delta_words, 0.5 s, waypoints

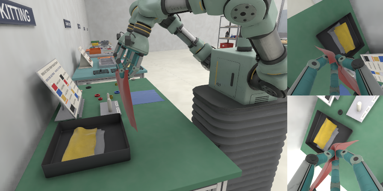R -109 158 771, -41 91 -9, 88 42 20, 2, tips 0 -10 148, 8 5 149, -7 5 149. L -74 157 610, -42 90 -10, -88 -43 -19, 0, tips 0 8 147, 6 -5 148, -5 -5 148. Base. Camera 481, -2 37 93, 100 5 0

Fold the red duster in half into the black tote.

R right 1 tipaway 0 open 17t500521488i475485481m526485481 L right 1 open 17t500481489i478515483m521515483 B500500500
